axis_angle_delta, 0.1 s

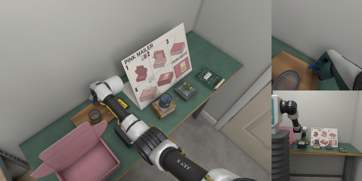R 657 -253 875, 1 19 -98, 100 -5 0, 0, tips 15 35 124, 16 57 126, 7 44 68, -9 40 60, -21 39 54. Base. Camera 163 -41 1738, 38 -39 -84, -70 -71 1

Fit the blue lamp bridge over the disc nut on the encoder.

position: -1.7 -0.6 2.0; rotation: 0.04 0.04 1.00 1.5; gripper: 0.0; thumb: 0.2 1.1 -0.3; index: 0.2 -1.1 -0.4; middle: 0.0 0.0 -0.3; ring: 0.0 0.1 -0.3; little: 0.0 0.0 -0.2
base: 0.0 0.0 0.0
